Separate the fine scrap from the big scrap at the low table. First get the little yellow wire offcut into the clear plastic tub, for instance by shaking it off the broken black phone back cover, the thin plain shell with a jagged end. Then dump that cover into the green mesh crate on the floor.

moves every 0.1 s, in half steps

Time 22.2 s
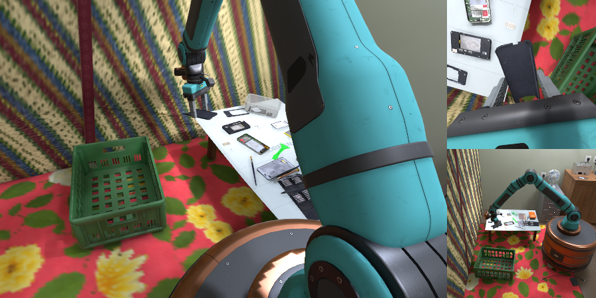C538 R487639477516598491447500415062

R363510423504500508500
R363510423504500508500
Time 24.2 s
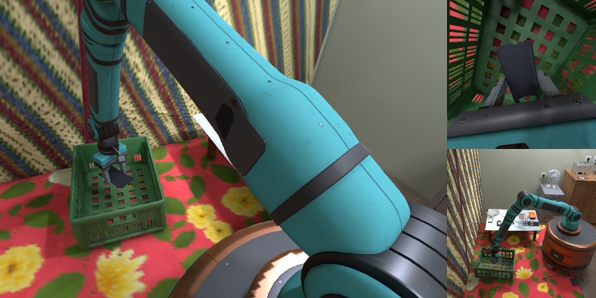C538 R413693434501600500447500415062

R502648500
R502634500
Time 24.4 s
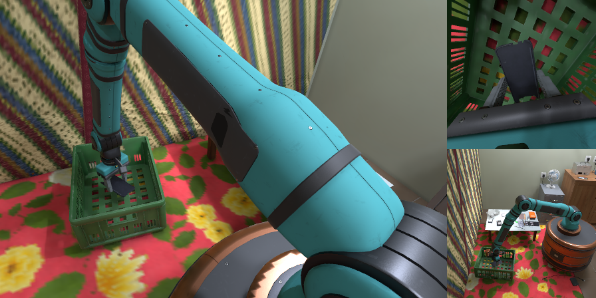C538 R413705434501600500447500415062

R500608500
R500582500
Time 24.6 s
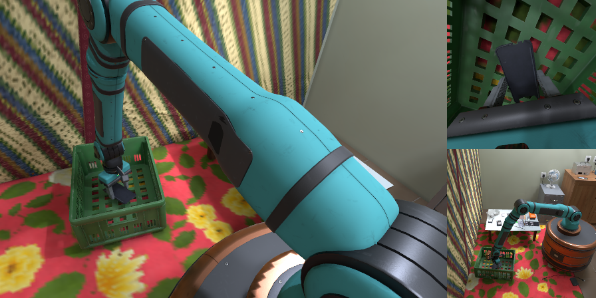C538 R413715434500600500447500415062

R500552500
hold
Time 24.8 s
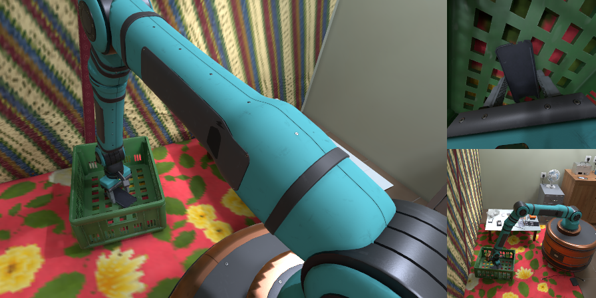C538 R413719434500600500447500415062

hold
hold
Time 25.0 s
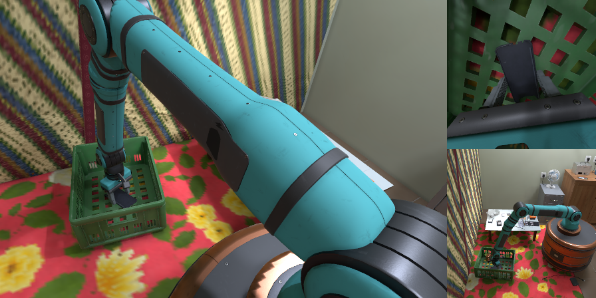C538 R413721434500600501447501415062

hold
R500504500498500500518
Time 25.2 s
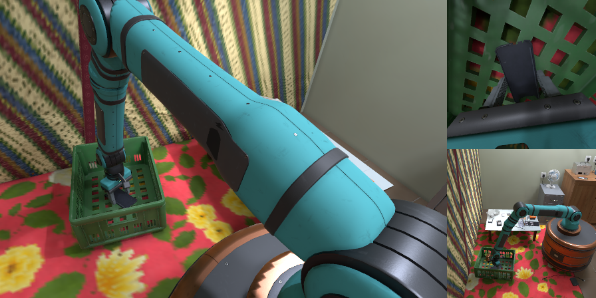C538 R413721434500600501447501415062

hold
hold
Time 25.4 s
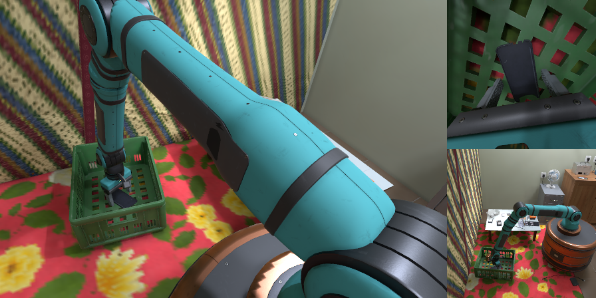C538 R413721434500600500447500415080

hold
R500490500500500500503
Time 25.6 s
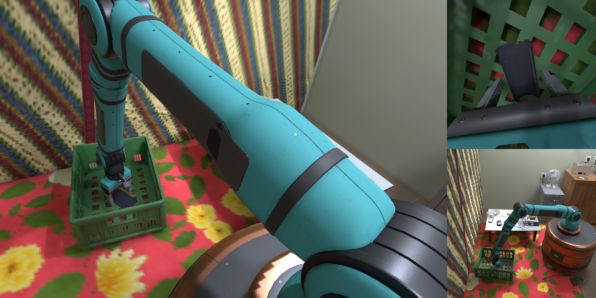C538 R413721434500600500447500415083

R500468502
R500434502500500500506
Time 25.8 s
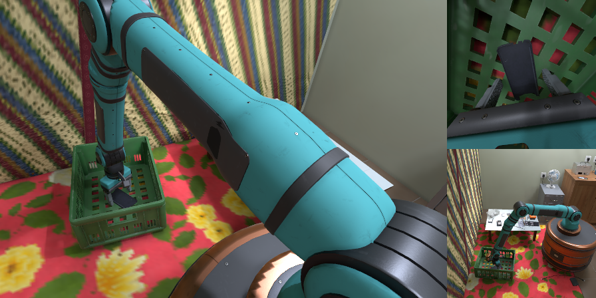C538 R413718434500600500447500415089

R500404502
R500380500500502500507
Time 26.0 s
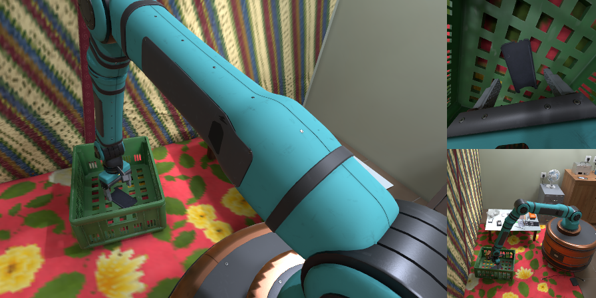C538 R413710435500600500447500415096

R500368500
R500364500500500500506
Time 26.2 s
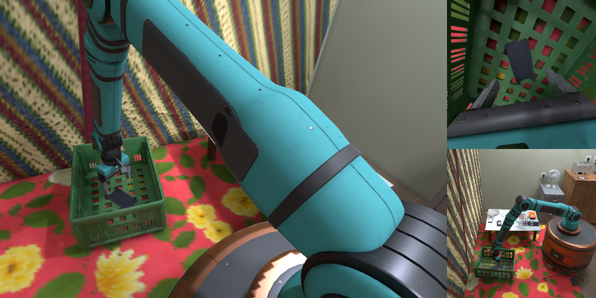C538 R413702435500600500446500416096

R500362500
R500366500498500500505
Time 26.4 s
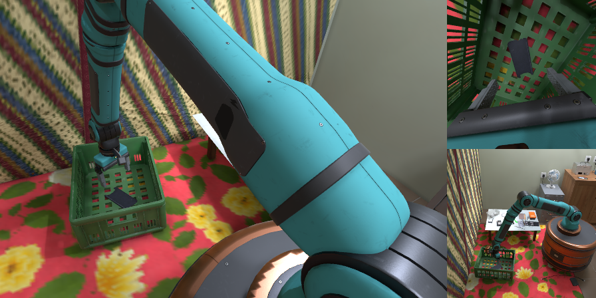C538 R413688435500600501447501415107

R500370500
R500386500498500500503
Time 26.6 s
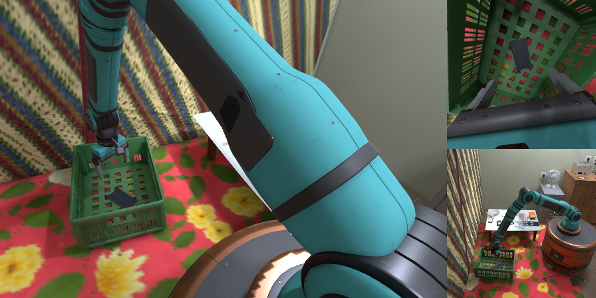C538 R413680435500600500446500416107

R500410500
R500440500
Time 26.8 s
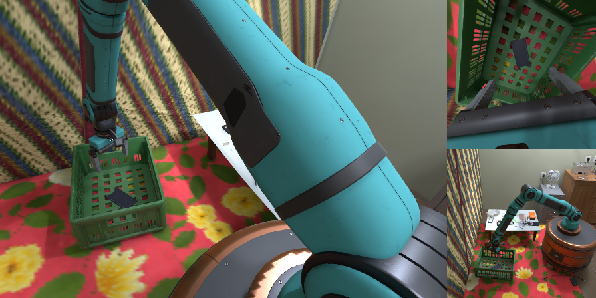C538 R413670434499600500447500415110

R500470500
hold
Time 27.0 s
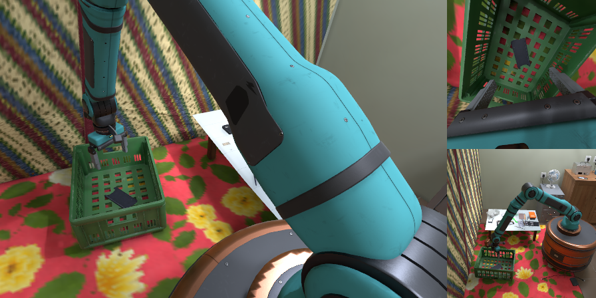C538 R413667434500600500447500415110

hold
hold
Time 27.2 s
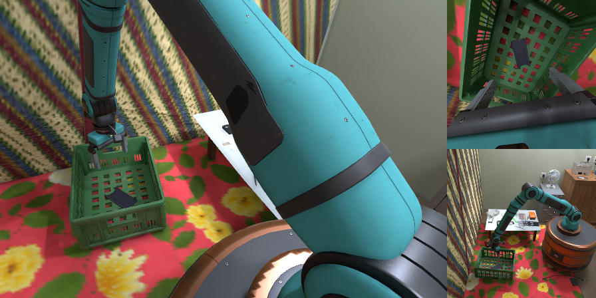C538 R413667434500600500447500415110

hold
hold
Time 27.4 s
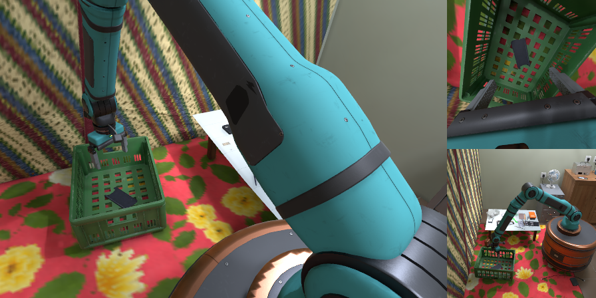C538 R413667434500600500447500415110

hold
hold
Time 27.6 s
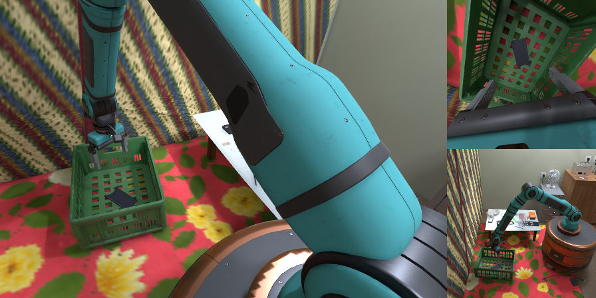C538 R413667434500600500447500415110

hold
hold
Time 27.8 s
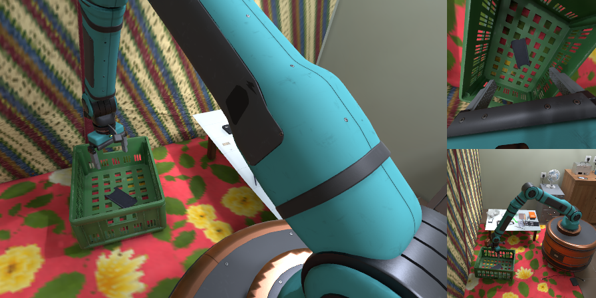C538 R413667434500600500447500415110

done
